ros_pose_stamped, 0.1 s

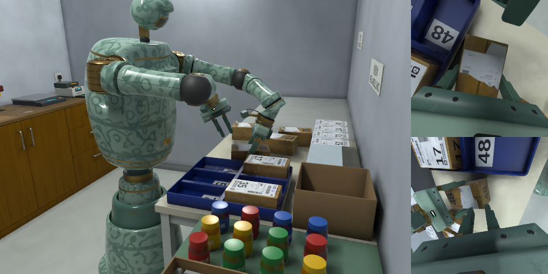R 384 60 126, 42 12 -90, -87 -24 -44, 24. L 473 74 50, -39 -11 -92, -28 96 0, 81. Base. Camera 753 -1065 475, -36 88 -30, 93 37 -2
right_pose: {position: {x: 0.3843, y: 0.0600, z: 0.1259}, orientation: {x: -0.776, y: 0.590, z: -0.137, w: 0.179}}
right_gripper: {position: 0.0244}
left_pose: {position: {x: 0.4734, y: 0.0741, z: 0.0505}, orientation: {x: 0.137, y: -0.969, z: 0.029, w: 0.203}}
left_gripper: {position: 0.0813}
base: {forward: 0.0000, left: 0.0000, turn_left: 0.000}

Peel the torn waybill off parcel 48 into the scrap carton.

right_pose: {position: {x: 0.3834, y: 0.0670, z: 0.1231}, orientation: {x: -0.774, y: 0.592, z: -0.135, w: 0.183}}
left_pose: {position: {x: 0.4735, y: 0.0737, z: 0.0510}, orientation: {x: 0.137, y: -0.969, z: 0.029, w: 0.203}}
left_gripper: {position: 0.0755}
base: {forward: 0.0000, left: 0.0001, turn_left: 0.000}
